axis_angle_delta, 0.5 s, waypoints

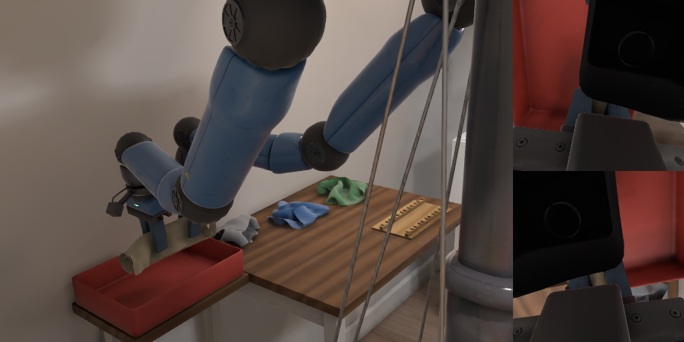R 612 -47 134, 0 12 -99, 100 0 0, 19. L 612 45 135, 0 -12 -99, -100 0 0, 19. Base. Camera -391 715 702, 67 -66 -33, -71 -70 -5

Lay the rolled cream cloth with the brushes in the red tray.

right position: 0.0 0.4 0.0; rotation: -0.96 0.07 0.28 0.3; gripper: 1.5
left position: 0.1 0.3 0.0; rotation: -0.99 0.13 -0.09 0.3; gripper: 1.5
base: 0.2 1.1 0.0
